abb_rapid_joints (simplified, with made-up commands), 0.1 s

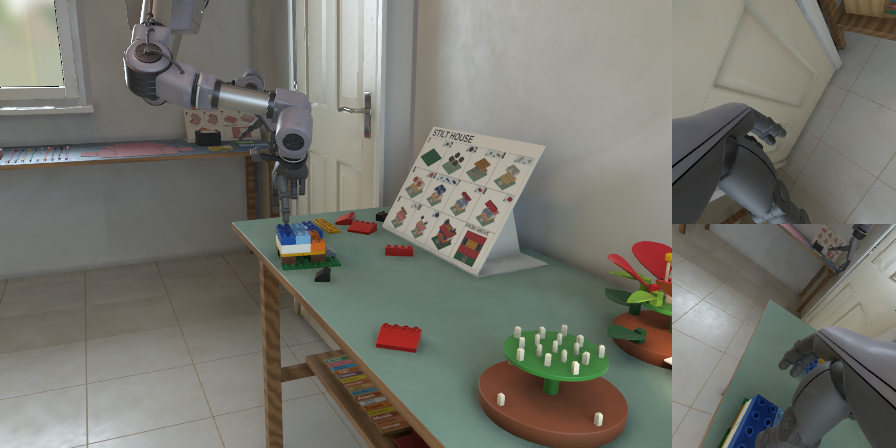R joints -11 46 90 83 -84 -102, 287 -439 101, 0 0 -100, -10 100 0, 73, tips 15 3 125, 25 91 126, 5 91 125, -11 40 66, -27 38 60. L joints -29 11 126 -4 -89 -1, 218 358 152, -47 26 -85, -88 -3 48, 96, tips 15 12 123, 26 -105 124, 5 -106 125, -16 -106 122, -39 -101 104. Torso joints 576. Base. Camera 254 -1757 428, 11 96 -26, 99 -12 0
T_ROB_R: MoveAbsJ [-11.5,45.6,89.7,82.6,-84.1,-101.8], v10, fine, tool0;
T_ROB_R: g_MoveTo 73.4;
T_ROB_R: Set_thumb [14.8,2.7,124.7];
T_ROB_R: Set_index [24.5,90.9,125.8];
T_ROB_R: Set_middle [5.0,91.4,125.2];
T_ROB_R: Set_ring [-11.3,40.2,65.8];
T_ROB_R: Set_little [-27.0,37.5,59.8];
T_ROB_L: MoveAbsJ [-28.7,11.3,126.2,-3.8,-89.2,-1.0], v10, fine, tool0;
T_ROB_L: g_MoveTo 96.0;
T_ROB_L: Set_thumb [15.0,12.0,123.1];
T_ROB_L: Set_index [25.9,-105.4,124.4];
T_ROB_L: Set_middle [5.0,-106.2,125.3];
T_ROB_L: Set_ring [-16.1,-106.3,121.7];
T_ROB_L: Set_little [-39.4,-100.6,104.0];
Set_torso [576.3];
Set_base [0.0,0.0,0.0];

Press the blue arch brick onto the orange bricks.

T_ROB_R: MoveAbsJ [-9.8,43.5,91.1,80.3,-85.9,-99.8], v100, fine, tool0;
T_ROB_R: g_MoveTo 86.9;
T_ROB_R: Set_thumb [14.8,-5.2,124.7];
T_ROB_R: Set_index [25.5,98.9,125.8];
T_ROB_R: Set_middle [5.0,99.4,125.2];
T_ROB_R: Set_ring [-11.3,40.2,65.9];
T_ROB_R: Set_little [-27.0,37.5,60.4];
T_ROB_L: MoveAbsJ [-28.6,11.6,126.1,-3.5,-89.3,-0.8], v20, fine, tool0;
T_ROB_L: Set_little [-39.7,-102.0,103.2];
Set_base [-0.1,0.2,0.0];
